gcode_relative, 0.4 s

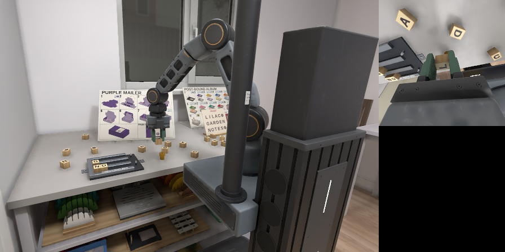R 383 220 825, 0 0 -100, -12 -99 0, 28. Base. Camera -454 525 1119, 85 -47 -26, -48 -88 3

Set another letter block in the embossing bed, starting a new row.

G91 G1 X5.5 Y85.2 Z0.5 A-0.2 B0.3 C-28.2 S23.2
